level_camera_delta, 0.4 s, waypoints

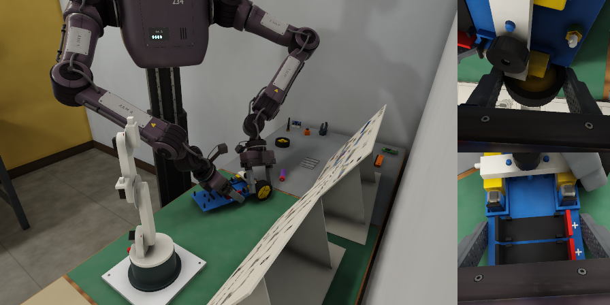R 9 524 759, 59 74 33, 50 -1 -87, 99. L 106 508 746, 12 82 -55, 85 21 49, 64. Base. Camera 546, 0 45 89, 100 0 0

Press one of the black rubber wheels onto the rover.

R500501500501500501486 L500501500501499500515 B500500500
